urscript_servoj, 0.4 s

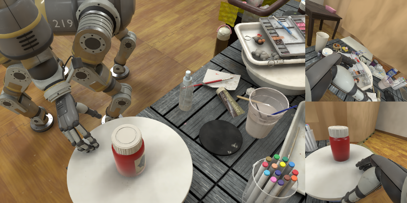R joints -2 38 -33 63 103 55 44, 192 -469 84, 61 1 -79, 3 -100 2, 79, tips 12 -6 104, 17 85 106, 3 85 106, -11 89 102, -24 84 88. L joints 40 28 -19 98 84 -44 15, 614 71 306, -19 -90 -38, -98 13 18, 81, tips 13 10 103, 18 -89 104, 3 -89 105, -11 -90 102, -24 -88 86. Torso joints 67. Camera 353 -876 643, -3 67 -75, 100 1 -2
servoj([-0.0306, 0.6584, -0.5833, 1.0981, 1.7932, 0.9549, 0.7610]) # right
rq_move(5) # right
set_thumb([0.012, -0.006, 0.104]) # right
set_index([0.017, 0.085, 0.106]) # right
set_middle([0.003, 0.085, 0.106]) # right
set_ring([-0.011, 0.089, 0.102]) # right
set_little([-0.024, 0.084, 0.088]) # right
servoj([0.7004, 0.4856, -0.3290, 1.7114, 1.4661, -0.7678, 0.2575]) # left
rq_move(0) # left
set_thumb([0.013, 0.010, 0.103]) # left
set_index([0.018, -0.089, 0.104]) # left
set_middle([0.003, -0.089, 0.105]) # left
set_ring([-0.011, -0.090, 0.102]) # left
set_little([-0.024, -0.088, 0.086]) # left
set_torso([0.067])

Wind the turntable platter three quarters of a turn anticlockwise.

servoj([-0.0801, 0.6844, -0.5576, 1.1823, 1.8286, 0.9575, 0.7354]) # right
rq_move(0) # right
set_thumb([0.012, -0.010, 0.103]) # right
set_index([0.017, 0.089, 0.105]) # right
set_middle([0.003, 0.089, 0.106]) # right
set_ring([-0.016, 0.086, 0.104]) # right
set_little([-0.024, 0.088, 0.086]) # right
servoj([0.7002, 0.4860, -0.3285, 1.7124, 1.4664, -0.7679, 0.2577]) # left
